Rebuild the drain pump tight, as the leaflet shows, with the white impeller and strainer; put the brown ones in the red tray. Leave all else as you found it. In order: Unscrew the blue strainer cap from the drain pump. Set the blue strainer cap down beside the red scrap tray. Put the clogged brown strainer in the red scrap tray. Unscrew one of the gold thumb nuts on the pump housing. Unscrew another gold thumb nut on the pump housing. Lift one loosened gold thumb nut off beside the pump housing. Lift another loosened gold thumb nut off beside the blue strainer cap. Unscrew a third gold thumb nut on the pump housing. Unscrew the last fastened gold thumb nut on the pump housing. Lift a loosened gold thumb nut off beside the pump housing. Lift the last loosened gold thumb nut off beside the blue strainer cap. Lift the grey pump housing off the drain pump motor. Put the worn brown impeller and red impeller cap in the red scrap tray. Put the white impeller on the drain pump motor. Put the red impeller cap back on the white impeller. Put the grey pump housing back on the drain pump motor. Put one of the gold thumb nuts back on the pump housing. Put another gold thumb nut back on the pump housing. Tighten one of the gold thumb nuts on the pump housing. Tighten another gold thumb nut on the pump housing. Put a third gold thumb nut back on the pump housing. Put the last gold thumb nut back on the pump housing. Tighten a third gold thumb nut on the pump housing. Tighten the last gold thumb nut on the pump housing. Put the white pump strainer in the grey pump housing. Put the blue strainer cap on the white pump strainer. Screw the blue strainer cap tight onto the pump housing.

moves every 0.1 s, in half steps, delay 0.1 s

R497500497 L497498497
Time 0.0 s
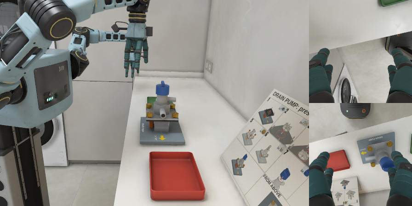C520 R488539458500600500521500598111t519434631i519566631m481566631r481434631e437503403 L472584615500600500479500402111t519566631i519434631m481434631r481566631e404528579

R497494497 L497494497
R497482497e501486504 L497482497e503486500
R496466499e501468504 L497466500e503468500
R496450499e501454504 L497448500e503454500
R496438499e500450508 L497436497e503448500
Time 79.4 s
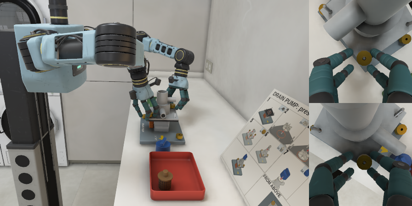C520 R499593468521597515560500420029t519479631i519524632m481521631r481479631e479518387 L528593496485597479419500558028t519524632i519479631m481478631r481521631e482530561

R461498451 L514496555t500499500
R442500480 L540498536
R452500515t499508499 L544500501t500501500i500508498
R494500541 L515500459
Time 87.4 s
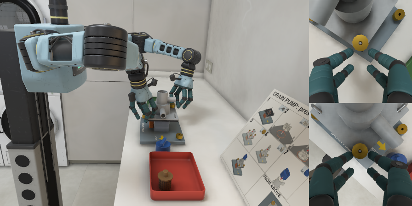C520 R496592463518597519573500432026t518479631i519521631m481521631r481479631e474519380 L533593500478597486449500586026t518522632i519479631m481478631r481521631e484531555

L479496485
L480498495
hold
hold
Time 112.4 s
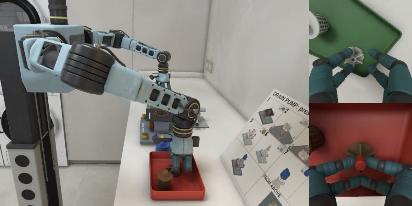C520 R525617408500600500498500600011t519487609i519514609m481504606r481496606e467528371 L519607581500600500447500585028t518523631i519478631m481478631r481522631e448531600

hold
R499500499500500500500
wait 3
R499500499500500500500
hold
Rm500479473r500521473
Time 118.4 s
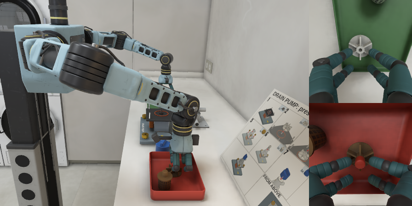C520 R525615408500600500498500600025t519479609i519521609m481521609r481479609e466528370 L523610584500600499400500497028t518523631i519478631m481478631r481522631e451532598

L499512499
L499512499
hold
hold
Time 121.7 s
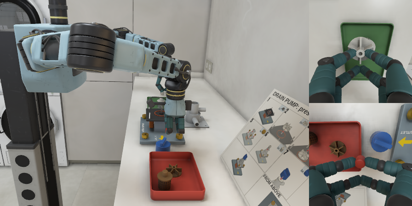C520 R520593428501600500498500600009t519487608i519513608m481505607r481495607e468519373 L520593553500600501400500496011t518514630i519486631m481494628r481505628e455527596

R490476521 L482470355
L482472355
L482472355
L482472355
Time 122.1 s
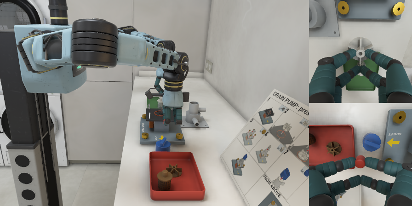C520 R519588432500600500498500600009t519487608i519513608m481505607r481495607e470516375 L518587528500600501400500496011t518514630i519486631m481494628r481505628e466525587

L482472357e562484410
L483474359e556484404
L482480366e550488399
L484486379e539496407
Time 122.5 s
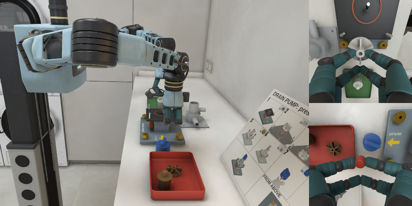C520 R519588431500600500498500600009t519487608i519513608m481505607r481495607e470516375 L515583503500600501400500496011t518514630i519486631m481494628r481505628e477522572

L487494407e527500426
L490500438e517506447
L494502469e509506470
L497500489e504504487
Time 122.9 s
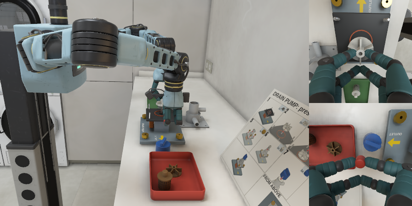C520 R519589431500600500498500600009t519487608i519513608m481505607r481495607e470516375 L513582486500600501400500496011t518514630i519486631m481494628r481505628e483522557

Le501502496
hold
hold
L497500503
L497504506
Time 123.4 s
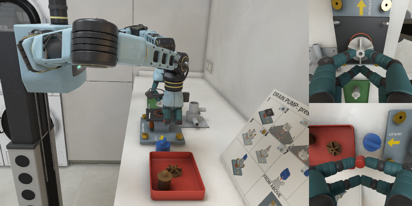C520 R519589431500600500498500600009t519487608i519513608m481505607r481495607e470516375 L513582486500600500400500496011t518514630i519486631m481494628r481505628e484522556

L497508506
L497510506
L496508504
L497506503
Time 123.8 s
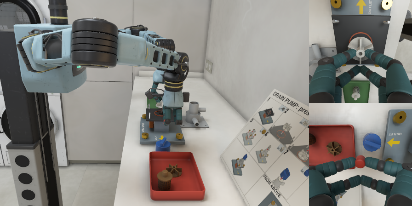C520 R519589431500600500498500600009t519487608i519513608m481505607r481495607e470516375 L513584486500600500400500497011t518514630i519486631m481494628r481505628e483523557

L497506503
L499510501
L499512501
L499512501
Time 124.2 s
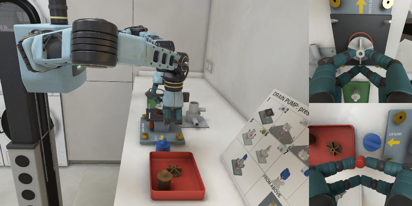C520 R519589431500600500498500600009t519487608i519513608m481505607r481495607e470516375 L513585486500600500400500497011t518514630i519486631m481494628r481505628e483523557

L496510501
L496510501
L497512503
L499492501
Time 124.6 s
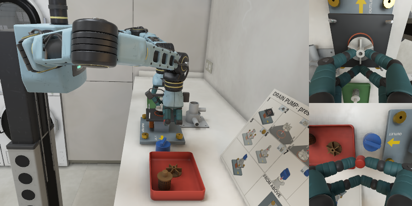C520 R519589431500600500498500600009t519487608i519513608m481505607r481495607e470516375 L513587486500600500400500496011t518514630i519486631m481494628r481505628e484524557

hold
hold
hold
hold
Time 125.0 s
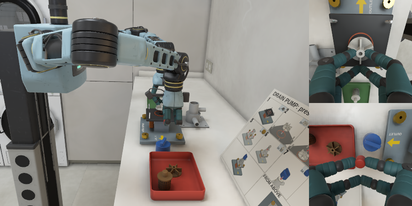C520 R519589431500600500498500600009t519487608i519513608m481505607r481495607e470516375 L513586486500600500400500496011t519514630i519486631m481494628r481505628e483524557

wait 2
L497502503
L497508503
L496512501
L497516500
L499516501
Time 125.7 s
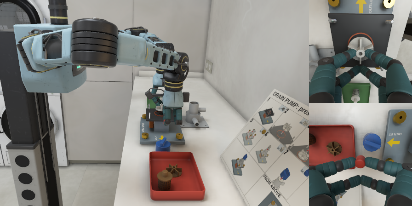C520 R519589431500600500498500600009t519487608i519513608m481505607r481495607e470516375 L513587486500600500400500496011t519514630i519486631m481494628r481505628e484525557

L499516501
L497514503
L496512501
L496508501
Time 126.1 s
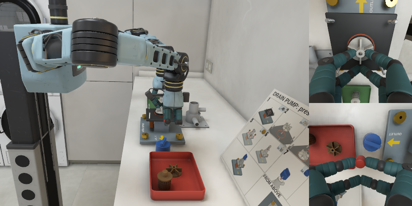C520 R519589431500600500498500600009t519487608i519513608m481505607r481495607e470516375 L513590486500600500400500496011t519514630i519486631m481494628r481505628e484526557

L497504500
hold
L499500501
hold
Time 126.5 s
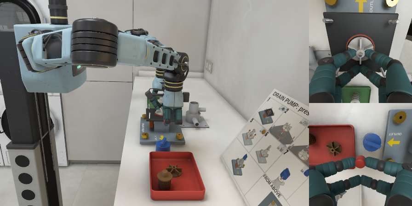C520 R519589431500600500498500600009t519487608i519513608m481505607r481495607e470516375 L513591486500600500400500496011t519514630i519486631m481494628r481505628e484527556

hold
L499494501
hold
hold
hold
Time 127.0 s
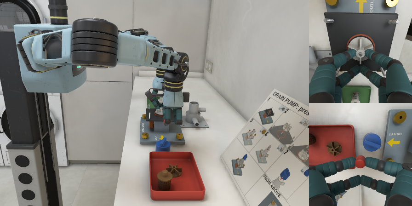C520 R519589431500600500498500600009t519487608i519513608m481505607r481495607e470516375 L513591486500600500400500496011t519514630i519486631m481494628r481505628e484527557

hold
L496504501t500490497i500517493m500510495r500490495
Lt500497499i500505498m500503499r500497499
Lt500501500i500499500m500498500r500502500
Lt500503500i500496500m500496500r500504500
Lt500505500i500495500m500492500r500508500
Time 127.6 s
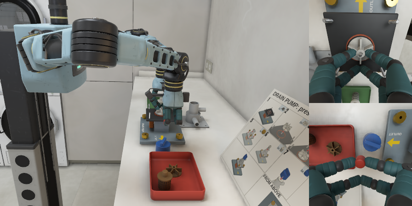C520 R519589431500600500498500600009t519487608i519513608m481505607r481495607e470516375 L513591486500600500400500496014t519515630i519485631m481493628r481506628e484527557

Lt500520500i500481500m500479502r500523502
Lt500524499i500478499m500478502r500524502
Lt500515500i500484500m500482502r500519502
Lt500503500i500494500
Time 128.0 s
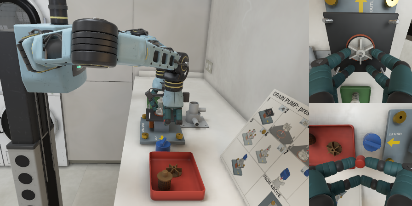C520 R519589431500600500498500600009t519487608i519513608m481505607r481495607e470516375 L513591486500600500400500496045t519532631i519471631m481477630r481523630e484527557

Lt500497501i500501501m500495501r500505501
Li500502500
L499502501
L499504501m500499500r500501500
